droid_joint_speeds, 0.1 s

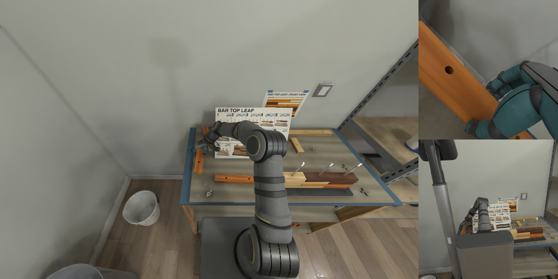R joints 3 47 23 84 27 46 -95, 509 214 66, 0 0 -100, 2 100 0, 34, tips 13 15 105, 17 62 105, 3 62 105. Torso joints 590. Base. Head 0 47. Camera 20 159 712, 68 0 -73, 0 -100 0

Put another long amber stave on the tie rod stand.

[0.01, -0.32, 0.01, 0.00, -0.02, 0.26, 0.20, 0.75, 0.000, 0.000, 0.000, 0.000, 0.000, 0.000, 0.000, 0.000, 0.000, 0.000, 0.000, 0.000, 0.00, 0.00, 0.00]
